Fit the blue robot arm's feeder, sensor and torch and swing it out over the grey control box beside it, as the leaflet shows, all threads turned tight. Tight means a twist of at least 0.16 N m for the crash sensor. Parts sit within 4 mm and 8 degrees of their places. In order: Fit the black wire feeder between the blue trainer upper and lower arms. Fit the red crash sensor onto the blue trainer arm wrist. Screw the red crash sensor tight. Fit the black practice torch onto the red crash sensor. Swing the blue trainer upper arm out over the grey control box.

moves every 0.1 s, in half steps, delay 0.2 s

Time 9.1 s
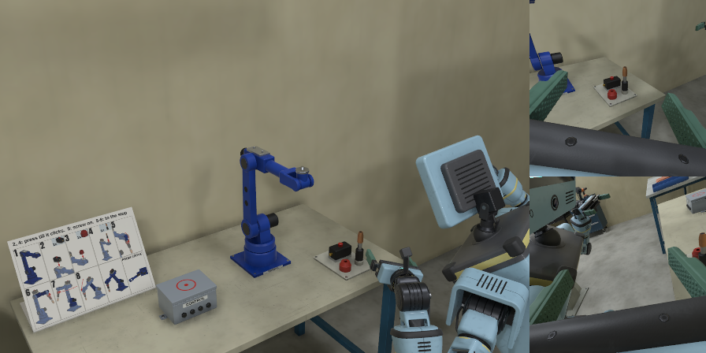C523 R671709706434508426427515567110e766751725 L585705588493506600597525505110e600769497

hold
R500498500 L500498500
R502492499e498496501 L502492499e500492500
R502482499e497488499 L502482499e503484501
R502476499e497480499 L502474499e504476500
R500470500e500470500 L502470499e506470499
R500462500e502462499 L500464500500500500500e505464497
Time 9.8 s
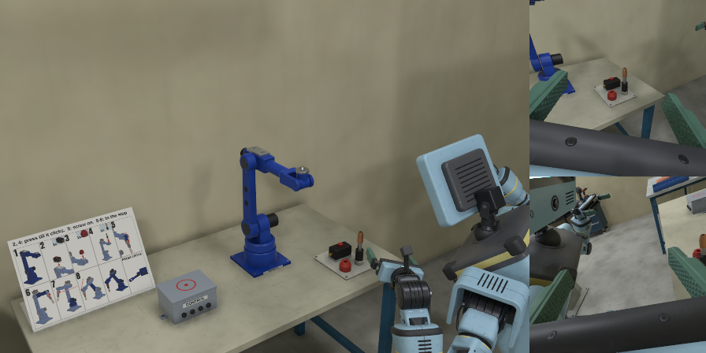C523 R672706706434508426427515567110e766748725 L585702588493506600597525505110e600766497

R500454500501500502500e502454499 L499456498e505454496
R500450500e500450500 L499450498e502448495
R499448498e501448502 L500448500e502446495
R499450498e503448501 L501448502e502446495
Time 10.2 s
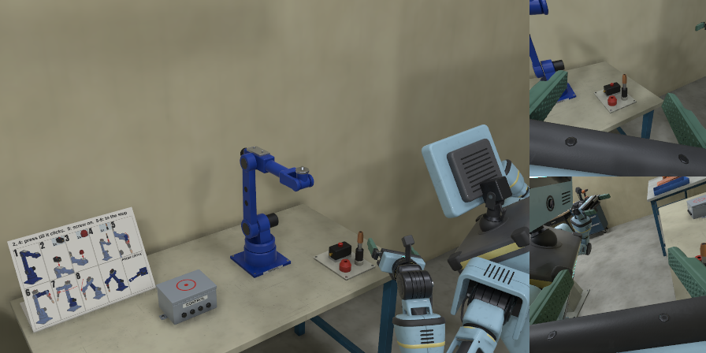C523 R672697706434507426427514567110e766738725 L585693588493506600597525505110e601756497

R500456500e502452499 L500454500e503452496
R501458502e502456499 L500458500e505458497
R500456500e502454499 L500458500e504456498
R500456500e502452499 L500456500501500502500e503454496
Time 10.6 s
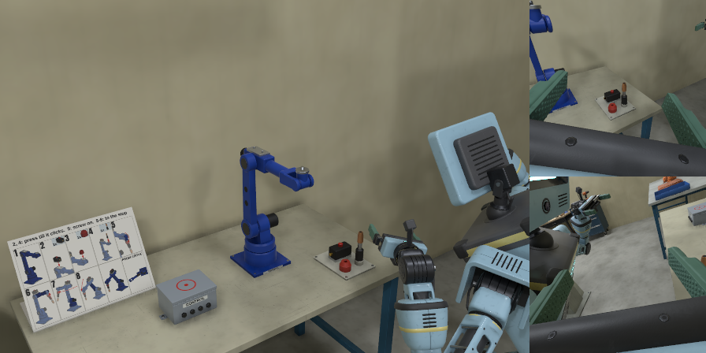C523 R672686705434507426427514567110e766728725 L586683588493506600597525505110e601745496

R500460500e502456499 L500458500e503458496
R500458500e500456500 L500460500e501458497
R500462500e500460500 L500464500e502462499
R500464500e502462499 L500464500e502464499
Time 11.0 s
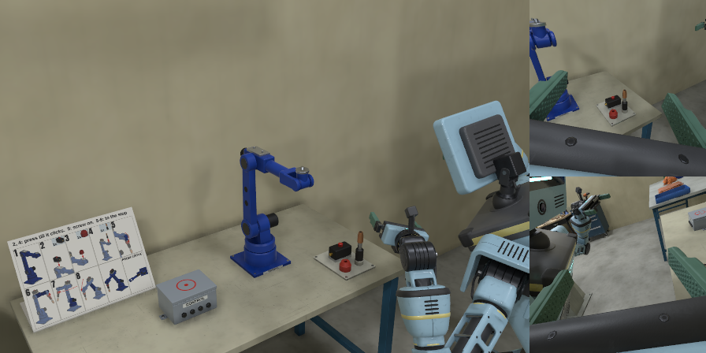C523 R672677705434507426427514567110e767718725 L586673588493506600597525505110e601735495

R500464500e500462500 L500462500e502462499
R500458500e500456500 L500458500e499456498
R500458500e500456500 L500458500e499456498
R500460500e500458500 L500460500e501458497
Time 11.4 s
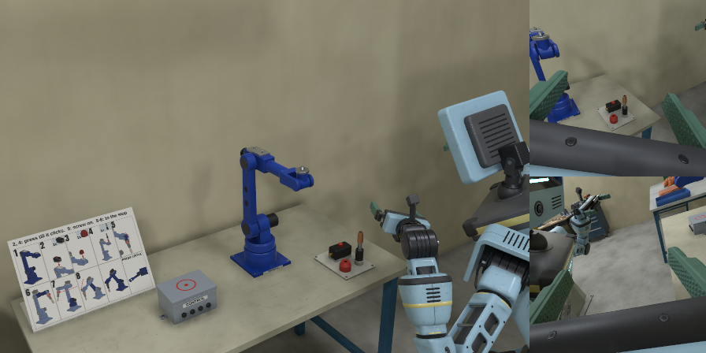C523 R672667706434507426427514567110e767709725 L586664588493506600597525505110e602726495

R500460500e500460500 L500460500e502460499
R500460500e500460500 L500460500e503460501
R500458500e502456499 L500458500e502458499
R500456500e502454499 L500456500e501456497
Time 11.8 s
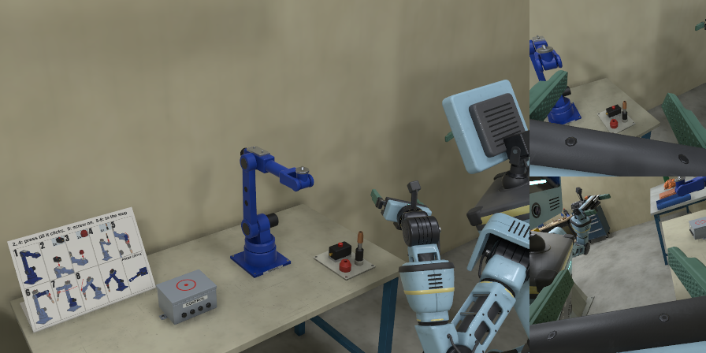C523 R672660705434507426427514567110e767700725 L586656588493506600597525505110e602717494

R500458500e500456500 L500458500e502458499
R500458500e502456499 L500458500e502458499
R500458500e502454499 L500456500e502458499
R502456499e502454499 L502456499e504456498
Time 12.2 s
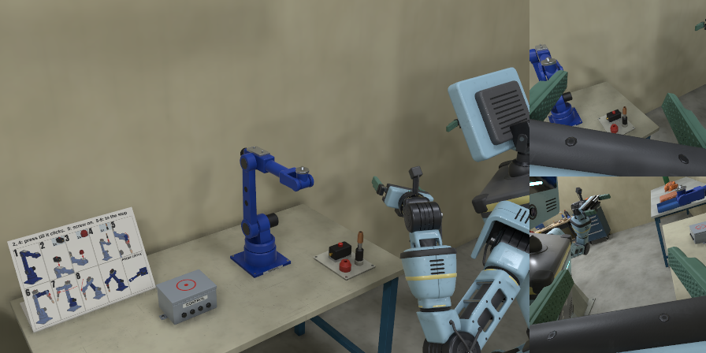C523 R672649706434507426427514567110e767690725 L586646588493506600597526505110e602708494

R502458499501500502500e501456497 L502458499e506460499
R500454500e503452496 L501456497e506456499
R499454498e503448496 L500456500e506456499
R499456498e503450496 L500456500e506456499
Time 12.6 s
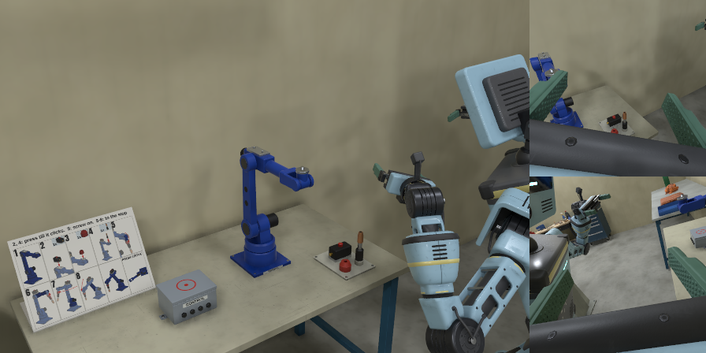C523 R672641705434507426427513567110e768680724 L586637588493506600597526505110e603698494

R500458500e503452496 L500456500e508456498
R500458500e500454496 L500458500e510456497
R500462500e500458496 L500462500e513460498
R498472501e499464494 L498470501e517466498
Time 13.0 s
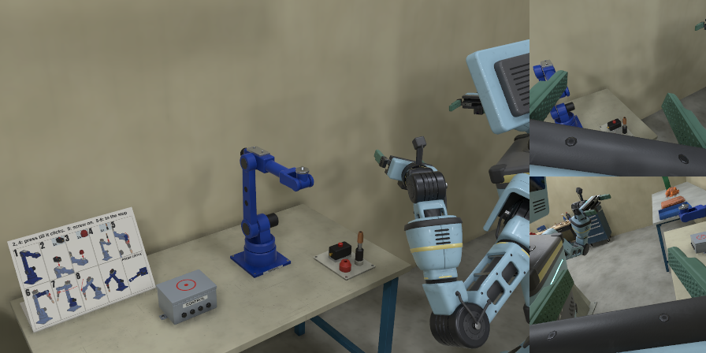C523 R672631705434507426427513567110e768669723 L586628588493506600597525505110e605688494

R496480502499500498500e496474493 L498480501e517472498
R496488502e494486496 L496490502e512480497
R495496503e491498500 L495498504499500498500e505488497
R496500502499500498500e494502501 L497500504499500498500e499494498
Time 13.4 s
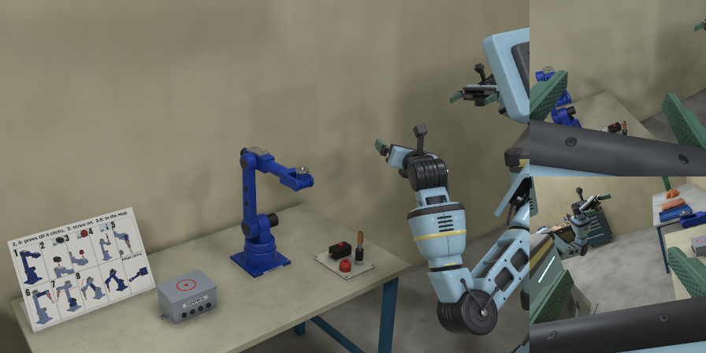C523 R672625705434507425427514567110e768664722 L585622588493506600597525505110e608682494

Re498500501
hold
L503494496
hold
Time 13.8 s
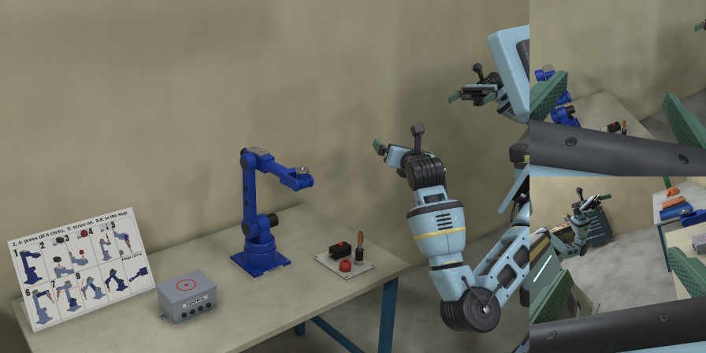C523 R671626706434507425427515566110e767664722 L585623589493506600597524505110e608682494

hold
B501502500
B503505500
B505507500
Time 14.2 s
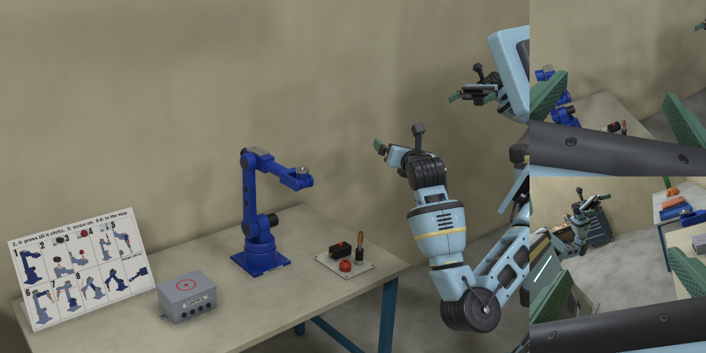C523 R671626706434507425427515566110e767664722 L585622588493506600597524505110e608682493

B506510499
B507512499
B508515499
B510517500
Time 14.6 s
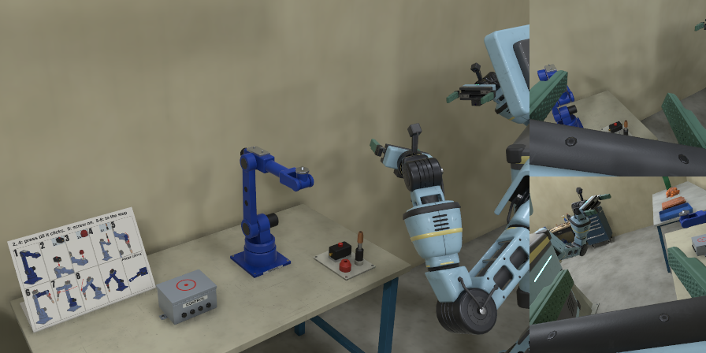C523 R668626704434507426427515567110e762664720 L581622587493506600597524505110e603682492

B512519499
B513521499
B514523499
B515525499
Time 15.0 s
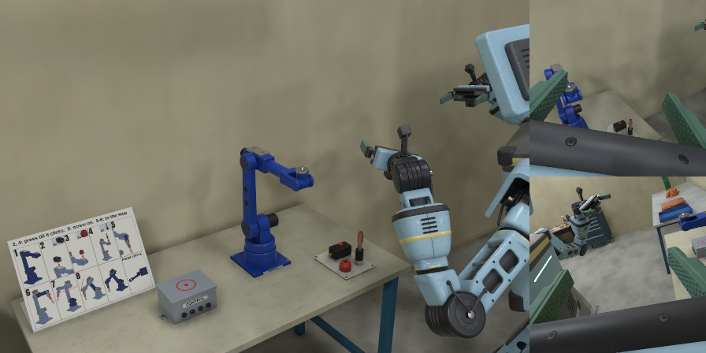C523 R659626700433507426427515567110e754664716 L572622583493506600597525505110e594682488

B516528499
B518530498
B519531498
B520532498
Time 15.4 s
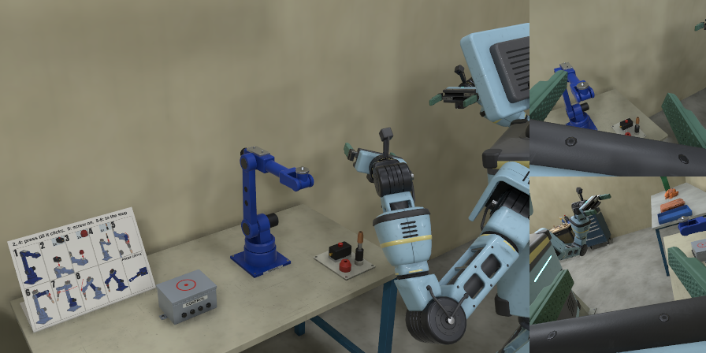C523 R647626694433507426427515567110e742664710 L559622578494506600597525505110e581682483

R501500502 B520534499
B521535499
B522536498
B523537498
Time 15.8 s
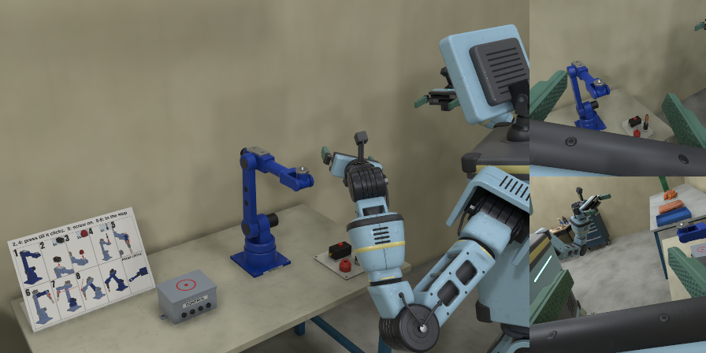C523 R632626688433507426428515567110e727664703 L544622572494506600597525504110e565682476

B523538498
B523539498
B523540498
B524540499
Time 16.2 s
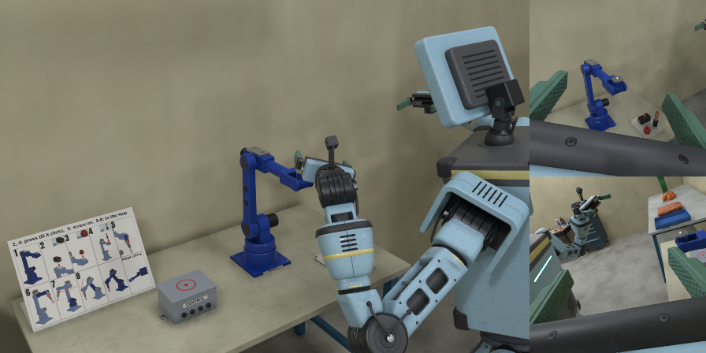C523 R617626682432507427428515568110e710664695 L528622566495506600597525504110e547682469

B524540498
B524540498
B524540498
B524540498
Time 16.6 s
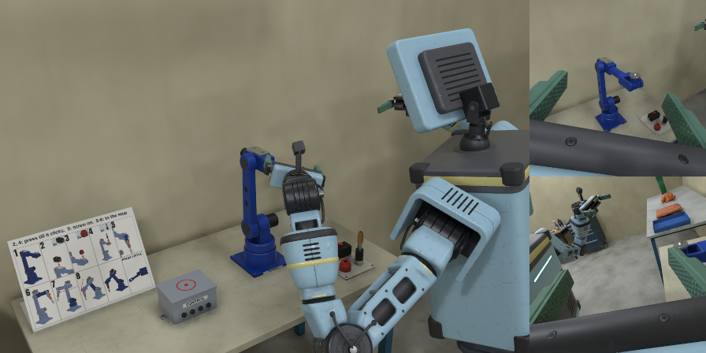C523 R599626674432507427428515568110e692664687 L509622558495506600597525503110e528682462

B524540498
B524539498
B523538499
B522537499
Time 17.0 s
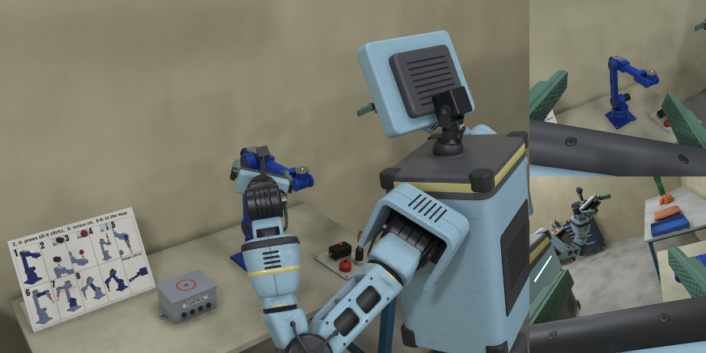C523 R578625665432507427429515569110e674664678 L488622550496506600597525502110e508682455

B522536498
B521535498
B520534498
B520532499
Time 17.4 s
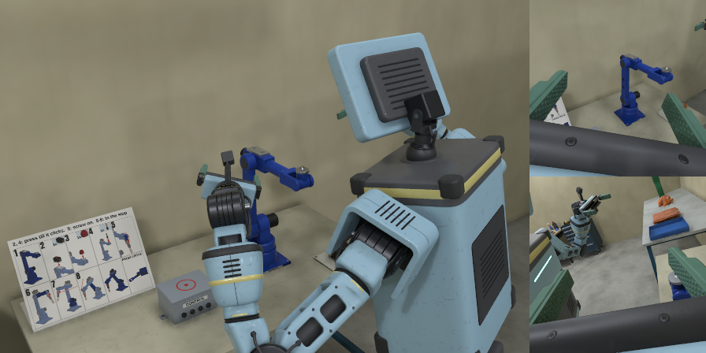C523 R564625659431507428429515569110e658664671 L473622544496506600597525502110e491682448

B519531499
B517529499
B516527498
B515525498
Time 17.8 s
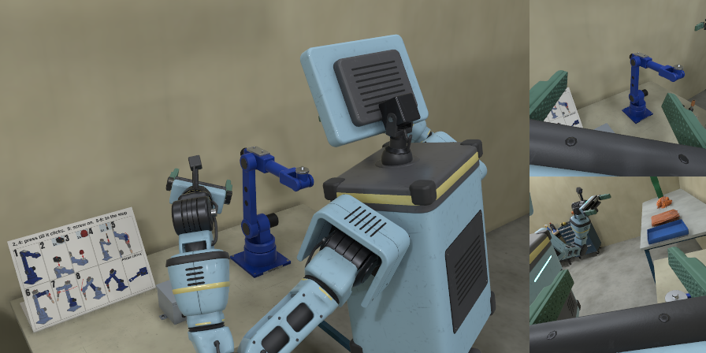C523 R549626653431507428429515569110e644664665 L458622539497506600597525502110e476682443

B514523499
B513521499
B512519499
B510517499
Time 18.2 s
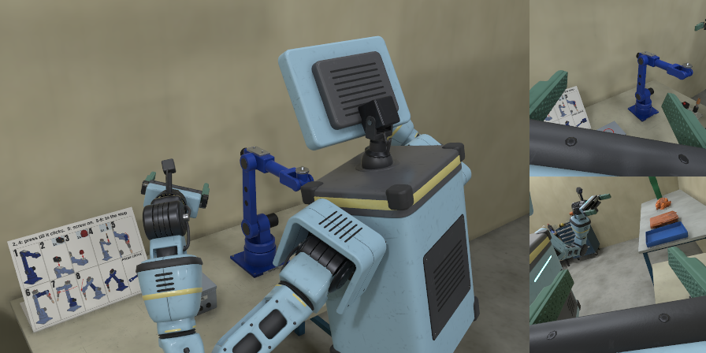C523 R538625648431507428430515569110e633664660 L447622535497506600597525501110e464682439

B508514500
B507512500
B506509500
B504507499
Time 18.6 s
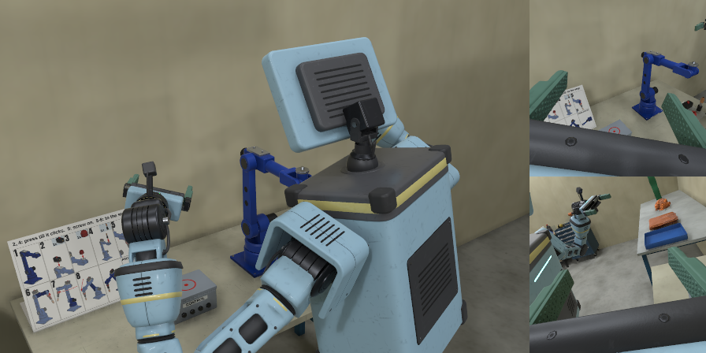C523 R531625645431507428430515570110e626664657 L439622532497506600597524501110e457682436

L501500502 B502504499
B501502500
hold
hold
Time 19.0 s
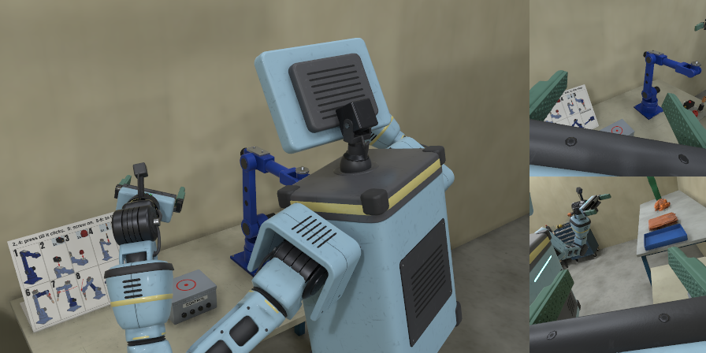C523 R528625644430507429430515570110e624664656 L436622531498506600597525501110e455682435

hold
hold
hold
R505504502497500490460 L496514502502500495500
R510510506495502480460 L493530504505500487500
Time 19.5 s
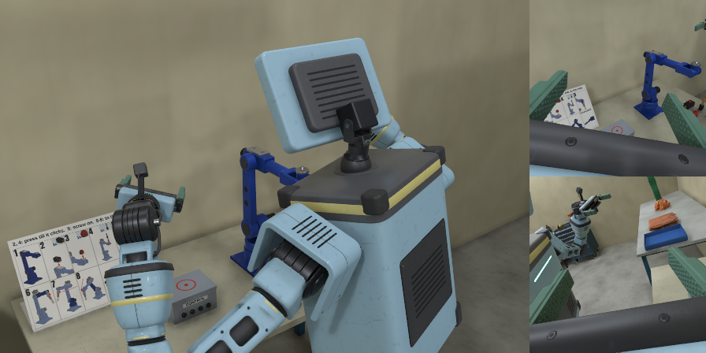C523 R528625644430507428430515570110e624664656 L436622531497506600597525501110e455682435

R516514510493504468460 L488550503508500476500
R521518512490506456500 L487566504511500468500
R526524516490510447500 L485580505512500461500
R530532521487512442500 L483588506513500458500
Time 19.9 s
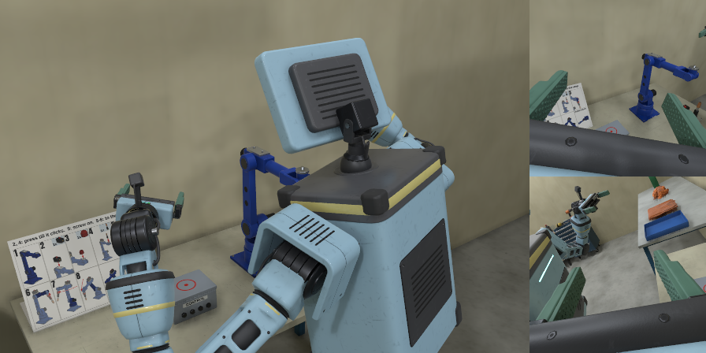C523 R531628646431517429435530570066e629657656 L434630532498502600599512502110e461693438

R532536524485516438500 L485592505512498456500
R531538527487520437500 L488594503512498456500
R529542528488524439500 L492594502513500458500
R528544531487528442500 L495594503514500460500
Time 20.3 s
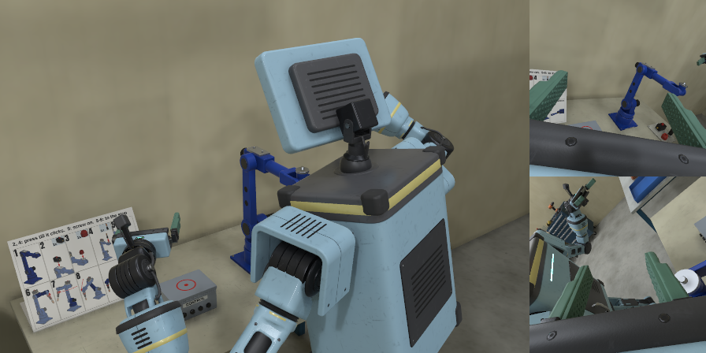C523 R537635651437540433463560571062e631650655 L431650532496493600598480502110e477709442

R530548534488532444500 L496588502513498463500
R530552539491534444500 L498578501510498466500
R529558541491536446500 L500558500507500474500
R527562545491540449500 L498538501505500482500
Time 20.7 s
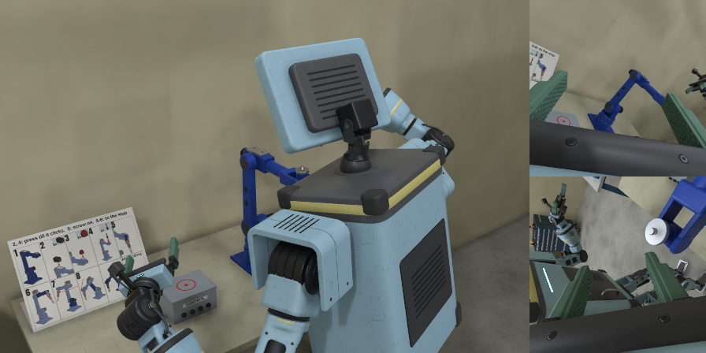C523 R544645658445560442509573568062e632648655 L430669533492484598588452499110e493719446

R525568550490544452500 L498518501503500492500
R525576555491546453500
R521584561492548457500
R519590566493550459500 L500500500
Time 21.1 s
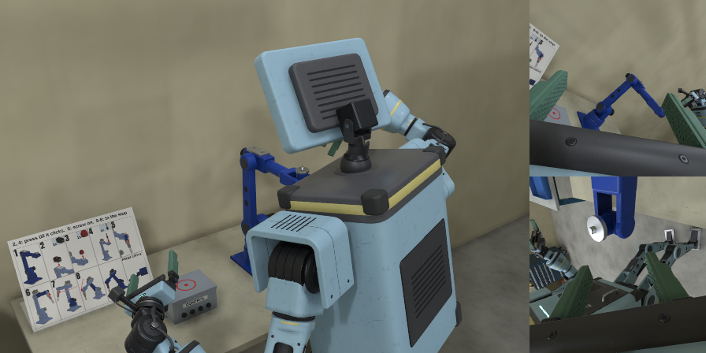C523 R550659668455576452555565553062e632648654 L430677533490481598582443497110e497720447

R517598565493552463500
R514600565496554464500
R512600561499554462500
R509598554501554462500
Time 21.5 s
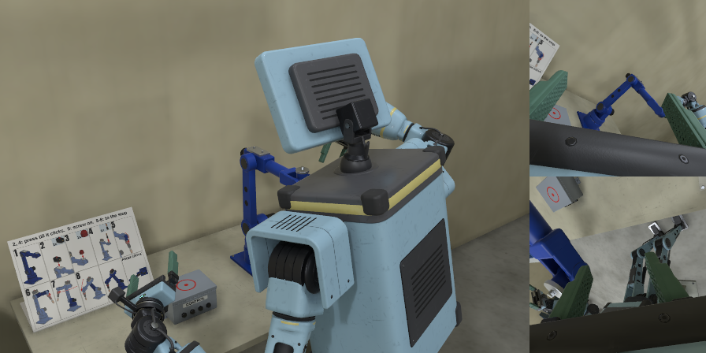C523 R554679682464586464586546522062e631651655 L430677533490481598582443497110e497720447

R505596547506552462500
R504592540511552463500
R502590537515552463500
R502588530518552464500
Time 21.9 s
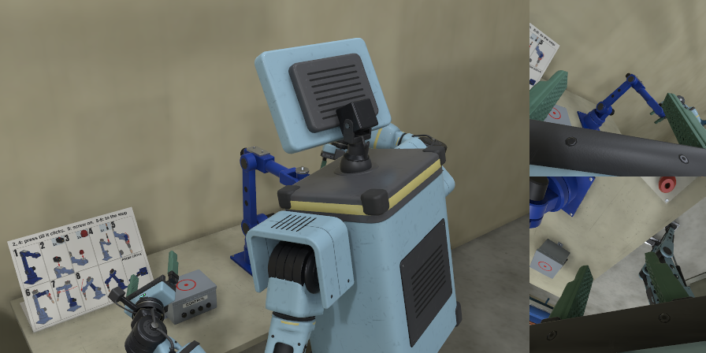C523 R556703694481596480597515481062e626657657 L430677533490481598582443498110e497720447

R499584525523552464500
R496580520525550465500
R495578516528548466500
R495576513531546467500
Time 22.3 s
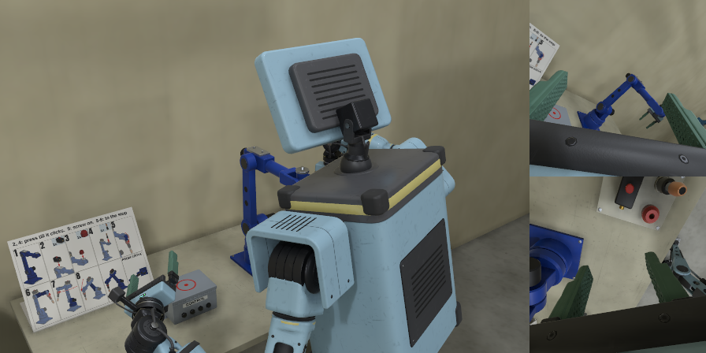C523 R557719699501600496586498450062e618665658 L430677533490481598582443498110e497720447

R495570509532542471500
R497566508531534476500
R509578513525526483500
R520592517519518489500
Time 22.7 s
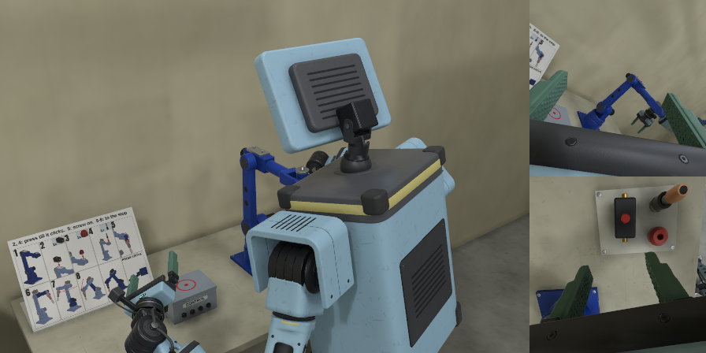C523 R556735702525596515564495424062e608675658 L430677533490481598582443498110e497720447

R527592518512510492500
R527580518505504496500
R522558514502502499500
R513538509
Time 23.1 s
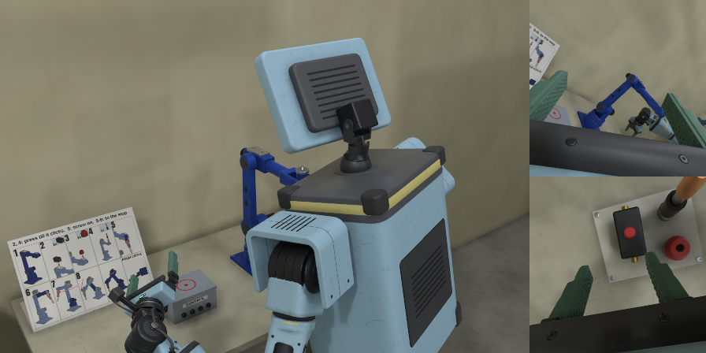C523 R561754706535591523555500416062e604683656 L430677533490481598582443498110e497720447

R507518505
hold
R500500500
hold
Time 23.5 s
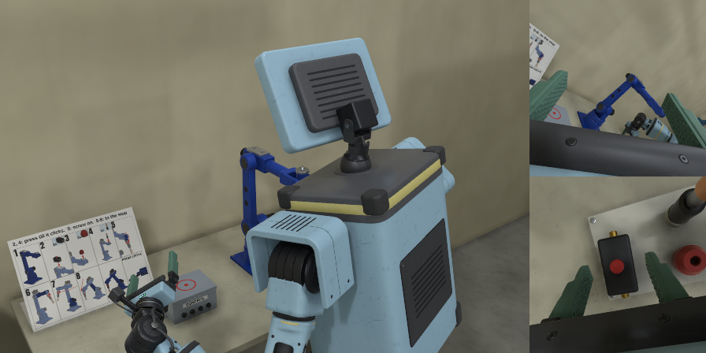C523 R563761707536591523554500416062e603685655 L430677533490481598582443497110e497720447

R500502500
R497510499500502500500
R496522500
R496538502500502500500
R500550504500502500500
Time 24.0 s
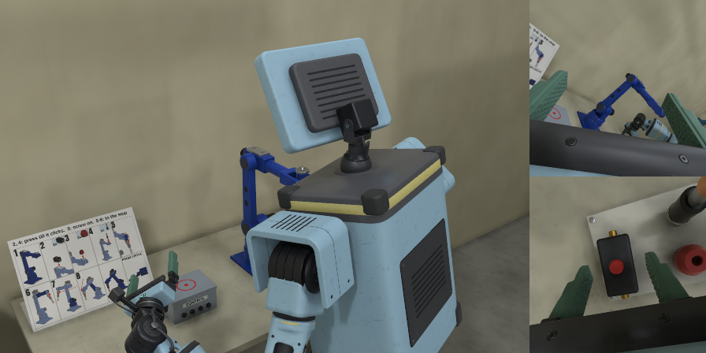C523 R563763707536591523554500416062e602686655 L430677533490481598582443497110e497720447

R504554505500502500500
R508548507
R509538505
R505528502
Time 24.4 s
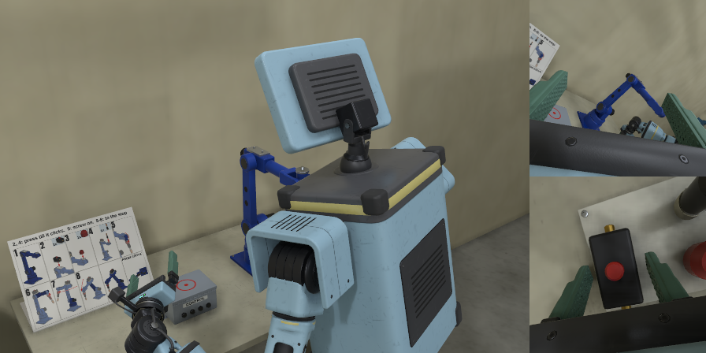C523 R564774709536591522552500415062e597691652 L430677533490481598582443497110e497720447

R503514501
hold
hold
R500500500500500500460
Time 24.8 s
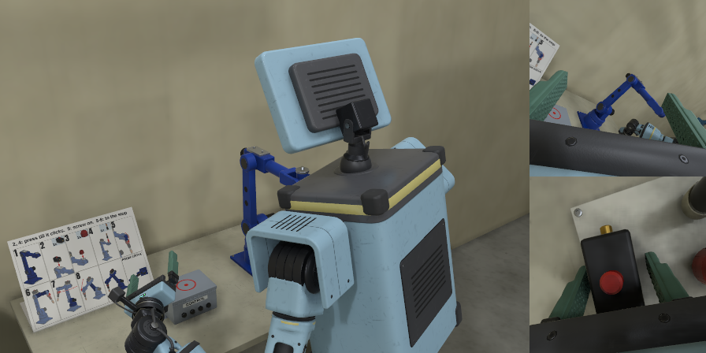C523 R564778709536591522552500415062e595692652 L430677533490481598582443497110e497720447

R500500500500500500460
R500500500500500500460
R500500500500500500490
R500500500500500500490
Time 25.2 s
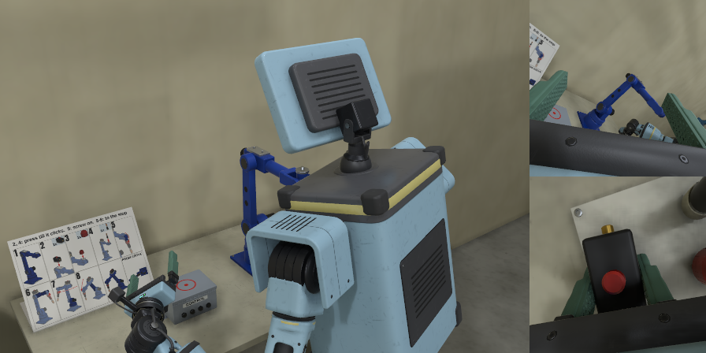C523 R565778709536591522552500415044e595692652 L430677533490481598582443497110e497720447

R500500500500500500490
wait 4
R500486500
R500468500
R501442502
R498420501500498500500
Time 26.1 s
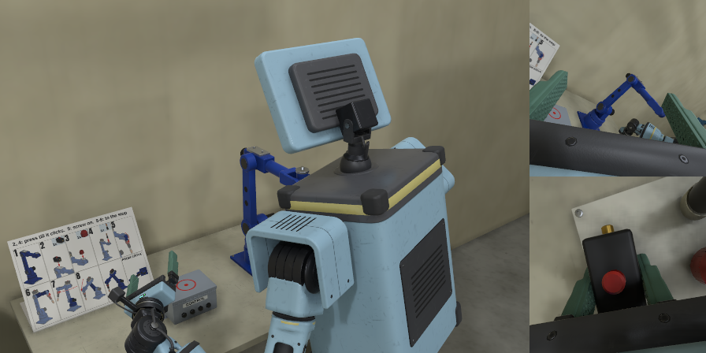C523 R564775709536591522552500415044e597691652 L430677533490481598582443497110e497720447

R492398502498494501500
R487384502496488502500
R479376503495480503500
R470374506493474504500
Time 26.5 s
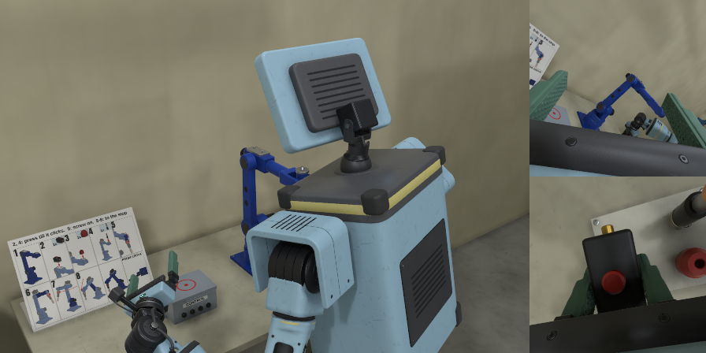C523 R563754709534591523557500418044e605682656 L430677533490481598582443497110e497720447

R461376506491466504500
R454378507491460504500
R451378509494458505500
R448380508494456505500
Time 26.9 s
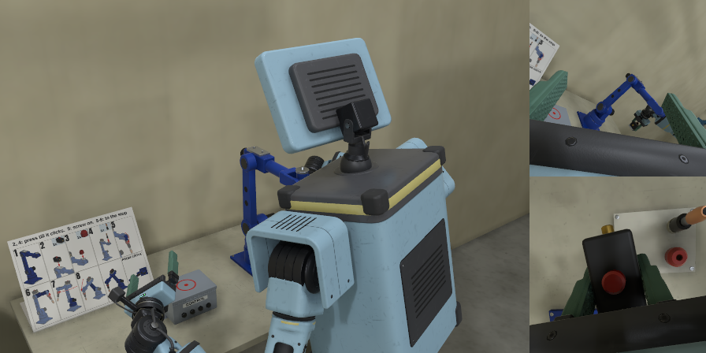C523 R555728710525594525575497434044e608672660 L430677533490481598582443497110e497720447

R451380509495454504500
R450380507497454504500
R450380507499456503500
R448382508500456504500
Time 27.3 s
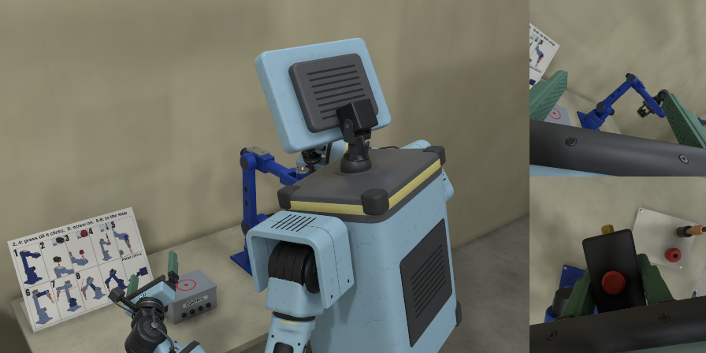C523 R544702712513595527593498463044e603664662 L430677533490481598582443497110e497720447

R445382507502454504500
R442384504504452503500
R433388500506452504500
R421396494508450503500e446440504
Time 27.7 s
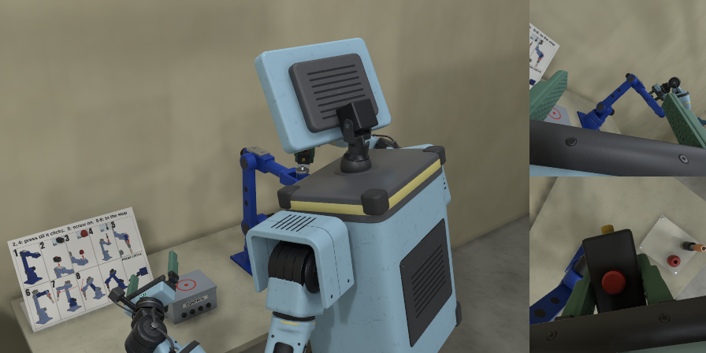C523 R532677714500595530600501497044e593656665 L430677533490481598582443497110e497720447

R408408485510448502500e442438500
R399422480510450502500
R396444475512454501500
R402468472513462503500
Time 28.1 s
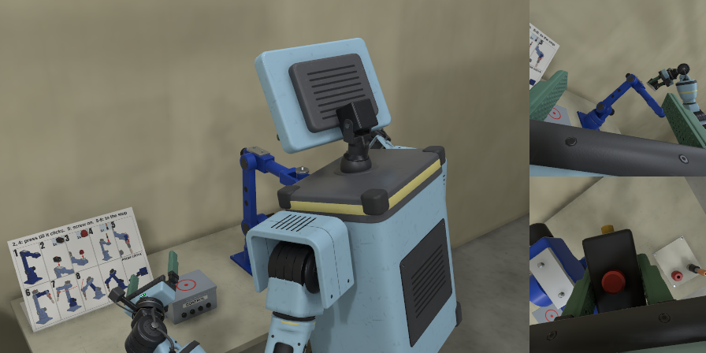C523 R509656710485593533592502538044e579644664 L430676533490481598582443497110e497720447

R421496476510472502500
R445518483507480501500
R471530490503488501500
R489530496
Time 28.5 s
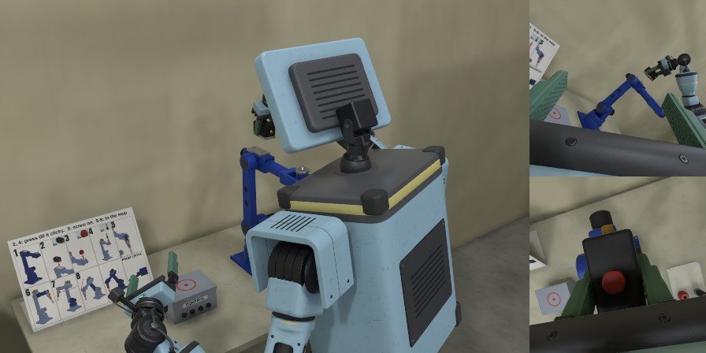C523 R495655706478591535584500555044e569642662 L430677533490481598582443497110e497720447

R497518499501498502500
hold
hold
hold
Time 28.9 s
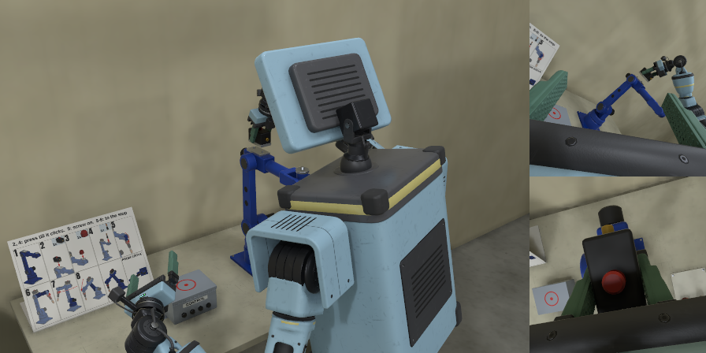C523 R493660705476591535582500557044e570645663 L430677533490481598582443497110e497720447

hold
R499508503499500498500
R495516504
R493522504497500499500
R493520504497502499500
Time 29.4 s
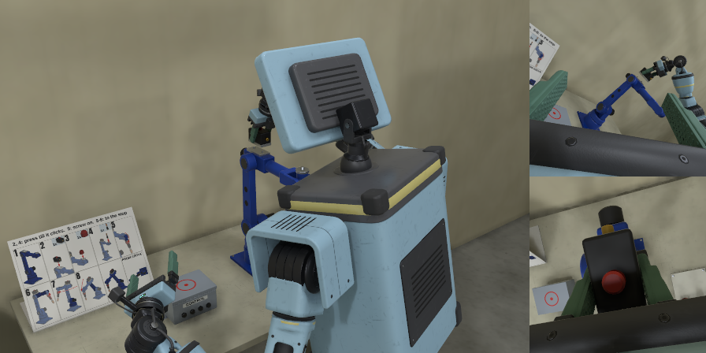C523 R493661706477591534582500557044e570646662 L430677533490481598582443497110e497720447

R496518502
R500516500
R502518499
R500518500
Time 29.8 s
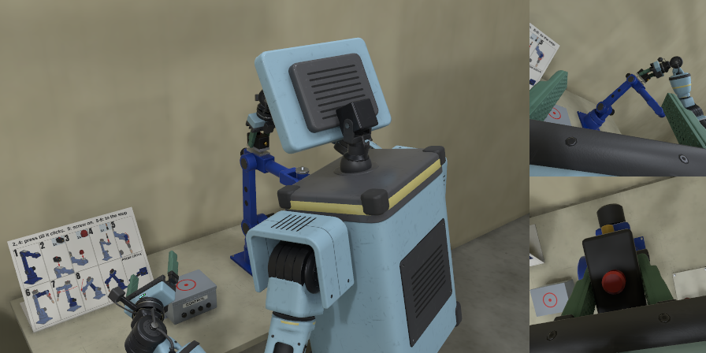C523 R492665706477592533582500557044e569647662 L430677533490481598582443497110e497720447

R500520500
R500526500
R500532500
R500534500
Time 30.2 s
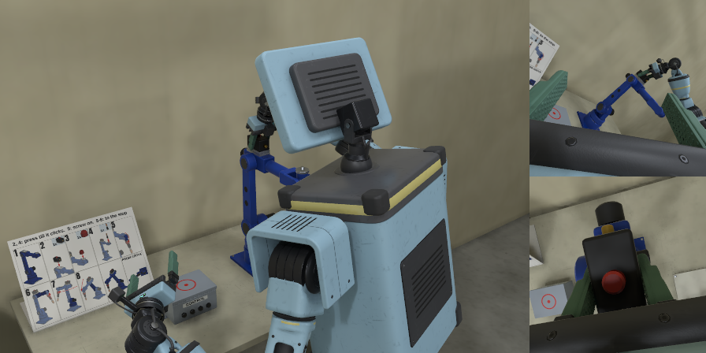C523 R492667706477591534582500557044e570648662 L430677532490481598582443497110e497720447

R500526500
R502516499
R502506499
R502498499
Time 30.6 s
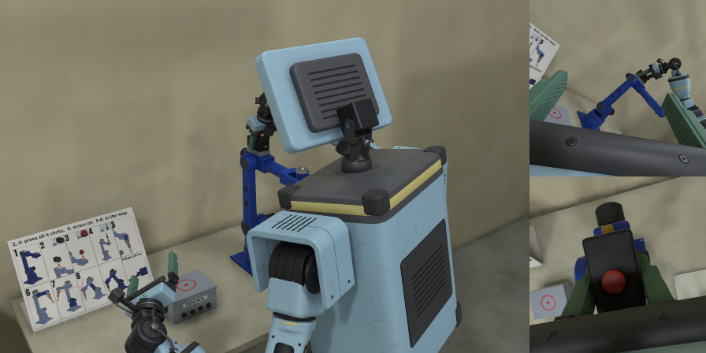C523 R492667706477591534583499556044e570648662 L430677532490481598582443498110e497720447

R502496499
hold
R502496499496498497500
hold
